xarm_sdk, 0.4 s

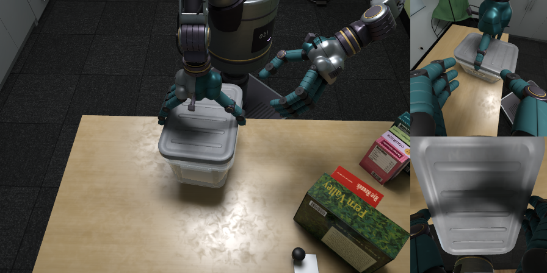R 375 -587 222, 6 -1 -100, -80 -60 -4, 202, tips 0 -143 215, 37 139 219, 0 139 219, -37 139 219. L 533 -408 363, -39 -71 -59, -87 49 0, 123, tips 0 77 232, 37 -74 234, 0 -74 235, -37 -74 235. Camera 947 -1079 1177, -43 38 -82, 68 73 -2
right.set_servo_cartesian([375.3, -587.0, 222.1, -177.4, -2.4, -53.0])
right.set_gripper_position(850)
right.move_thumb(0.0, -143.3, 215.4)
right.move_index(36.8, 138.9, 219.4)
right.move_middle(0.0, 139.2, 219.4)
right.move_ring(-36.8, 139.2, 219.3)
left.set_servo_cartesian([533.4, -407.8, 362.6, -179.8, -54.1, -119.4])
left.set_gripper_position(518)
left.move_thumb(0.0, 77.5, 232.1)
left.move_index(36.8, -74.1, 234.4)
left.move_middle(0.0, -73.8, 234.6)
left.move_ring(-36.8, -73.8, 234.6)

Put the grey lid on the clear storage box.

right.set_servo_cartesian([389.6, -587.7, 215.7, -177.4, -2.6, -53.0])
right.move_thumb(0.0, -123.5, 225.7)
right.move_index(36.9, 126.5, 225.3)
right.move_middle(0.0, 128.0, 224.8)
right.move_ring(-36.9, 126.2, 225.6)
left.set_servo_cartesian([533.4, -407.7, 362.5, -179.9, -54.2, -119.4])
left.move_thumb(0.0, 77.0, 232.1)
left.move_index(36.9, -74.5, 234.4)
left.move_middle(0.0, -74.2, 234.6)
left.move_ring(-36.9, -74.1, 234.6)
